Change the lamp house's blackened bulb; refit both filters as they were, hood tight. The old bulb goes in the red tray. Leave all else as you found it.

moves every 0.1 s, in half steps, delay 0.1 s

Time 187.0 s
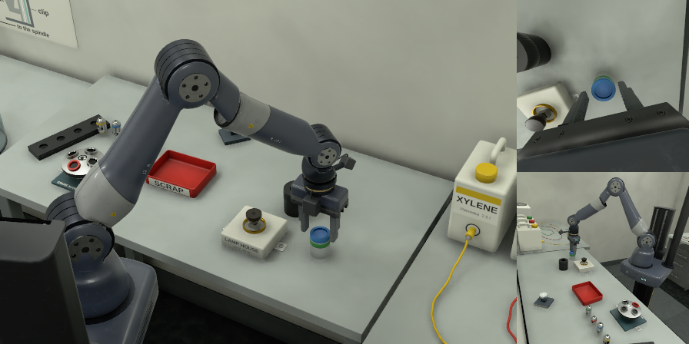C539 R522812583500600500586500449058e463697562

R419454530
R409472533
R406488536
R406502536
R418514531
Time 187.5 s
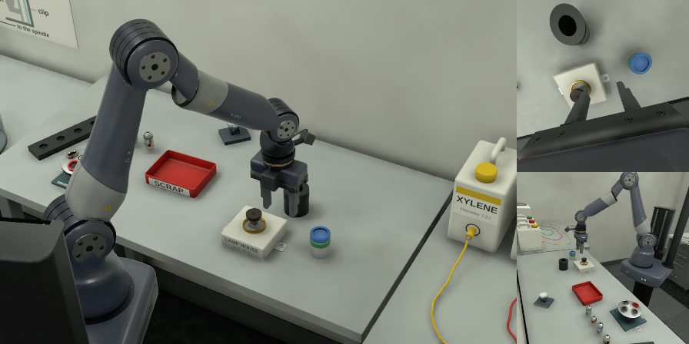C539 R500803592501600500586499449053e446687562

R435528523
R461538513
R484544506
R497536503
R500526500
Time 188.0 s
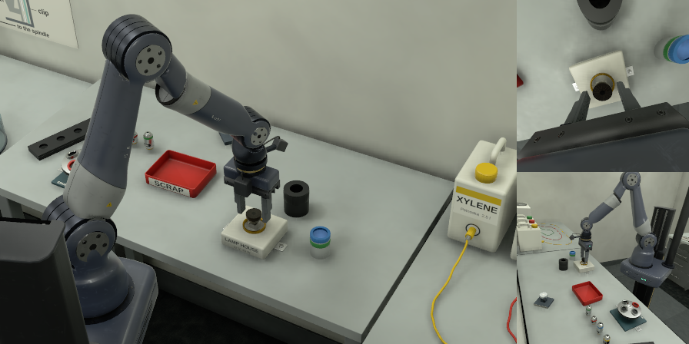C539 R488812596500600500586500449053e443687566

R500512500500500500476
R499504499500502500500
hold
hold
hold
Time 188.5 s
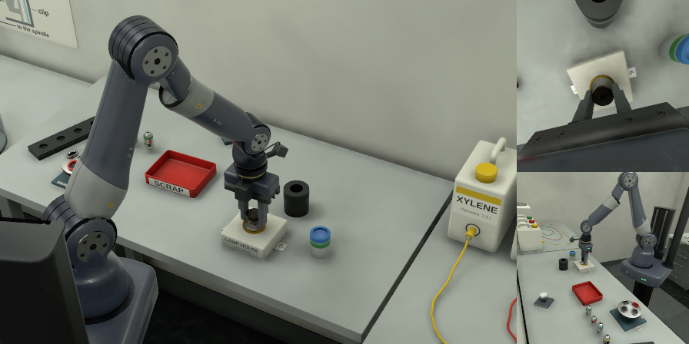C539 R488815596500600500585500448034e445688568

hold
R500486500
R497470503
R480458520
R465454542
R447466564
